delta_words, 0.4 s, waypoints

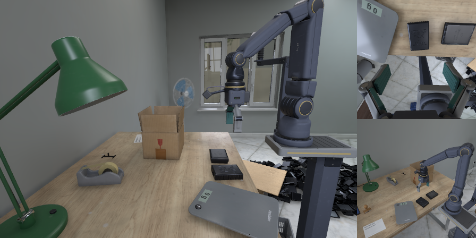R 186 190 617, 1 100 0, 3 0 100, 96. Camera 1261, -1 24 97, 100 3 0

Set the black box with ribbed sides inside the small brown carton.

R left 15 down 157 away 9 ccw 3
